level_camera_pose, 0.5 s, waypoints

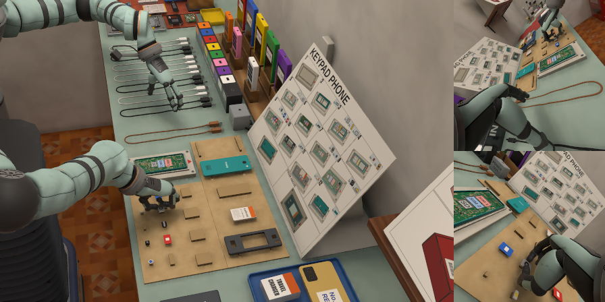R -115 911 811, 3 100 3, 99 -4 17, 4, tips 15 27 90, 15 50 92, 6 37 58. L -138 850 1143, 0 100 0, -76 0 66, 81, tips 13 10 103, 18 -89 104, 3 -90 105. Base. Camera 922, 2 67 74, 100 -4 0
R471728453503600503599496517004t500500500i500500500m500500500 L465713536500600500424500566081t500500500i500500500m500500500 B500500500

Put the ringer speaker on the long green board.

R471726453503600503599496517000t501505498i501496498m500500497 L466713536500600500424500566081
